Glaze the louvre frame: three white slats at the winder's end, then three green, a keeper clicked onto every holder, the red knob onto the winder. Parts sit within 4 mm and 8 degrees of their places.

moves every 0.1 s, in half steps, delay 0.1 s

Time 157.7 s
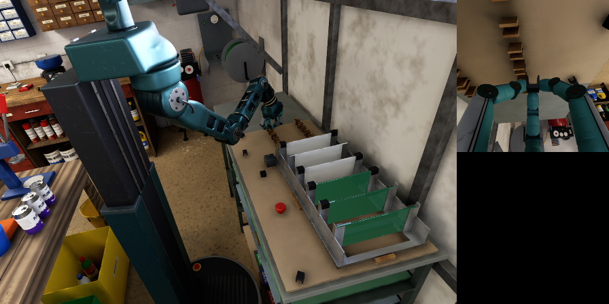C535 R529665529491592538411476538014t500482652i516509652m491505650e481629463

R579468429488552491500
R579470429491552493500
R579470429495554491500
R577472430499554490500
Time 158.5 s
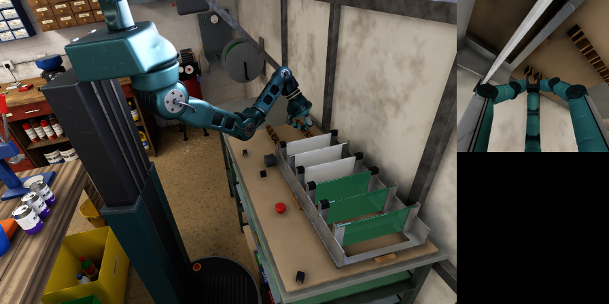C535 R561653500526593525458487590014t500482652i516509652m491505649e494623459

R577484425510552486500i491494495m504498497
R577488425512552485500t500507497
R574492429514548485500
R569498433515544484500
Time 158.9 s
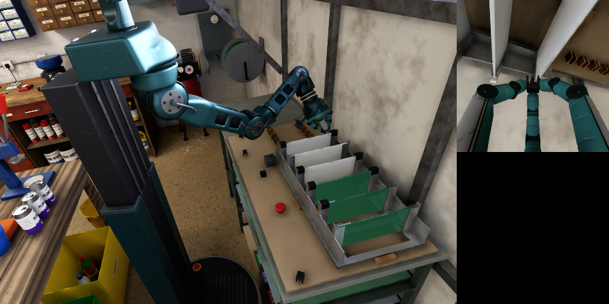C535 R578649484544588518494483598015t500482652i516509652m491505649e502619455

R558504443514536486500
R545510454511528490500
R528512471508518493500
R515512484504510494500
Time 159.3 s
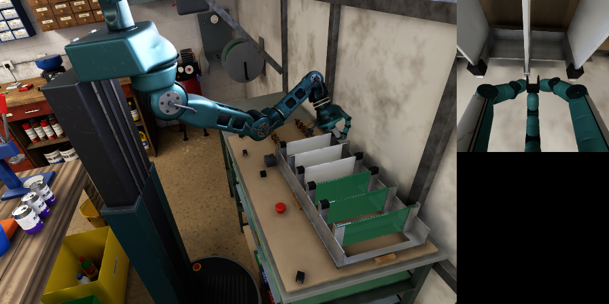C535 R592650471557581513520471594015t500482652i516509652m491505649e507617449

R506508494i491494496
hold
R498500501500500500500
hold
